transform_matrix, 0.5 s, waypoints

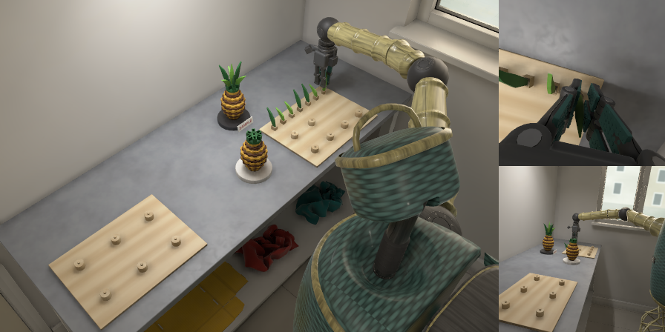R 833 -740 846, 0 0 -100, 7 -100 0, 14. Base. Camera -132 499 1997, 51 -45 -73, -66 -75 -1
matrix: 0.997 0.075 -0.002 0.833 0.075 -0.997 -0.002 -0.740 -0.002 0.002 -1.000 0.846; gripper: 0.014
base: 0.000 0.000 0.000

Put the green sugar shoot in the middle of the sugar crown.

matrix: 0.997 0.075 -0.002 0.830 0.075 -0.997 -0.003 -0.728 -0.002 0.003 -1.000 0.887; gripper: 0.011
